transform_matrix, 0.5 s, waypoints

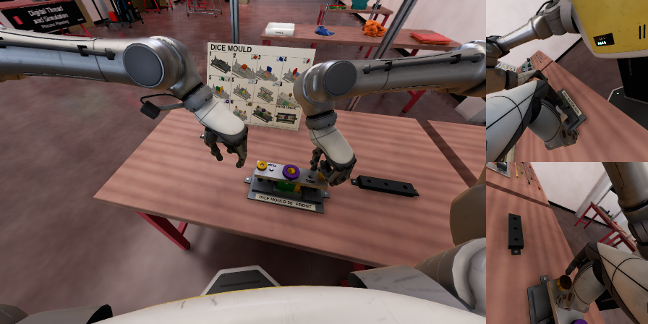R 371 -260 101, 1 -1 -100, -89 -45 0, 27, tips 14 20 134, 16 81 135, 7 47 79, -11 44 70. L 405 0 152, 0 0 -100, 47 88 0, 23, tips 14 -24 134, 16 -78 136, 7 -47 80, -11 -44 71. Base. Camera 132 -9 468, 64 -7 -77, -10 -99 0
right matrix: 0.452 -0.892 0.007 0.371 -0.892 -0.452 -0.006 -0.260 0.009 -0.003 -1.000 0.101; gripper: 0.027; thumb: 0.014 0.020 0.134; index: 0.016 0.081 0.135; middle: 0.007 0.047 0.079; ring: -0.011 0.044 0.070
left matrix: -0.881 0.473 0.002 0.405 0.473 0.881 -0.004 0.000 -0.004 -0.003 -1.000 0.152; gripper: 0.023; thumb: 0.014 -0.024 0.134; index: 0.016 -0.078 0.136; middle: 0.007 -0.047 0.080; ring: -0.011 -0.044 0.071
base: 0.000 0.000 0.000

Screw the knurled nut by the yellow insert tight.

right matrix: 0.452 -0.892 0.004 0.386 -0.892 -0.452 -0.006 -0.236 0.007 -0.001 -1.000 0.106; gripper: 0.028
left matrix: -0.874 0.486 -0.001 0.405 0.486 0.874 -0.001 -0.001 0.001 -0.001 -1.000 0.152; gripper: 0.022; index: 0.016 -0.078 0.135
